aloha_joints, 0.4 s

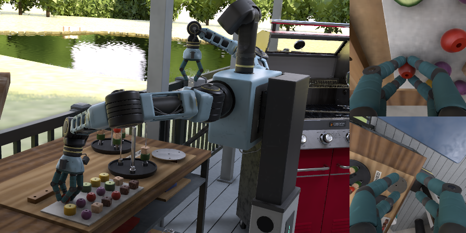R joints 123 68 -97 94 -76 112 -1, 442 -372 339, 0 0 -100, -88 -48 0, 27, tips 19 -22 131, 19 22 131, -19 22 131, -19 -22 131. L joints 98 69 -121 98 -102 74 -144, 448 428 38, -2 22 -97, -100 -8 0, 1, tips 19 7 132, 19 -11 131, -19 -10 132, -19 8 132. Torso joints 743. Base. Camera -467 1403 639, 47 -85 -24, -87 -50 6
[1.713, 1.212, -2.106, 1.710, -1.775, 1.291, -2.511, 0.01, 0.019, 0.007, 0.132, 0.019, -0.011, 0.131, -0.019, -0.010, 0.132, -0.019, 0.008, 0.132, 2.139, 1.182, -1.693, 1.634, -1.319, 1.961, -0.011, 0.24, 0.019, -0.022, 0.131, 0.019, 0.022, 0.131, -0.019, 0.022, 0.131, -0.019, -0.022, 0.131, 0.743, 0.000, 0.000, 0.000]

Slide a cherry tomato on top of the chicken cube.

[1.727, 1.220, -2.100, 1.718, -1.771, 1.310, -2.516, 0.00, 0.019, 0.000, 0.130, 0.019, -0.003, 0.129, -0.019, -0.002, 0.129, -0.019, 0.000, 0.129, 2.139, 1.180, -1.693, 1.633, -1.319, 1.961, -0.011, 0.24, 0.019, -0.022, 0.131, 0.019, 0.022, 0.131, -0.019, 0.022, 0.131, -0.019, -0.022, 0.131, 0.743, 0.000, 0.000, 0.000]
